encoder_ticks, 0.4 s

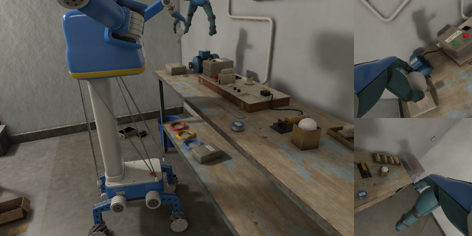R joints 76 143 -58 132 -87 81 -112, 322 -507 1219, 0 1 -100, 57 -82 0, 96, tips 15 -12 123, 21 106 124, 4 106 125. L joints -13 79 40 117 76 -95 31, 411 480 1124, -14 -3 -99, -95 -28 14, 52, tips 15 -14 124, 21 -81 125, 4 -81 125. Torso joints 637. Base. Camera 125 -1357 1298, 11 90 -41, 99 -15 -5
2909,3678,1390,3548,1058,2972,773,96,15,-12,123,21,106,124,4,106,125,1902,2943,2504,3382,2916,969,2397,52,15,-14,124,21,-81,125,4,-81,125,637,0,0,2048

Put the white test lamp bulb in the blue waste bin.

2910,3679,1398,3554,1060,2977,778,96,15,-12,123,21,106,124,4,106,125,1900,2939,2507,3378,2916,970,2391,37,16,-35,121,20,-66,123,4,-74,124,637,-24,66,2035
